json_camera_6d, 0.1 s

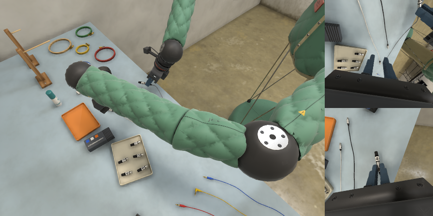R -63 -118 884, -47 46 75, 32 -70 63, 9. L -128 4 710, 52 46 72, 74 -66 -11, 25. Camera 1527, -3 -54 -84
{"right": {"position": [-0.063, -0.118, 0.884], "rotation": [-0.823, -0.539, -0.180, 0.322, -0.703, 0.635], "gripper": 0.009}, "left": {"position": [-0.128, 0.004, 0.710], "rotation": [-0.433, -0.589, 0.682, 0.739, -0.665, -0.105], "gripper": 0.025}}

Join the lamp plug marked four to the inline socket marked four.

{"right": {"position": [-0.062, -0.113, 0.898], "rotation": [-0.791, -0.576, -0.206, 0.407, -0.747, 0.526], "gripper": 0.000}, "left": {"position": [-0.127, 0.015, 0.707], "rotation": [-0.320, -0.638, 0.700, 0.824, -0.553, -0.127], "gripper": 0.025}}
